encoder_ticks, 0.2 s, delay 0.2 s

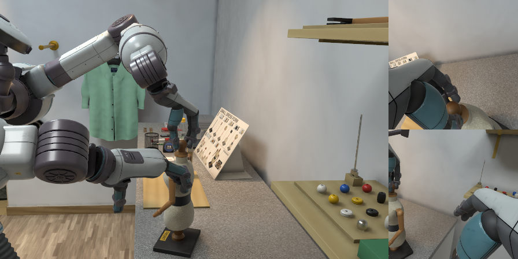R joints -16 98 39 98 140 -44 -23, 678 -448 323, 9 52 -85, 88 35 31, 119, tips 21 -14 152, 30 130 154, 6 130 155. L joints 143 5 -110 88 93 -97 123, 713 -112 340, 0 1 -100, -66 -75 0, 23, tips 22 -37 153, 34 -80 155, 9 -80 154. Torso joints 494. Base. Camera 804 -1164 660, -5 97 -25, 100 7 5
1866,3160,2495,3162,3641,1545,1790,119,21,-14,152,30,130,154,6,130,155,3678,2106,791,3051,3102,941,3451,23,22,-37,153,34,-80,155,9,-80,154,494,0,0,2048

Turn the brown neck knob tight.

1869,3160,2496,3162,3639,1544,1792,119,21,-14,152,30,130,154,6,130,155,3650,2258,848,3196,2955,1212,3002,8,22,-46,150,33,-75,153,9,-76,153,493,0,0,2048
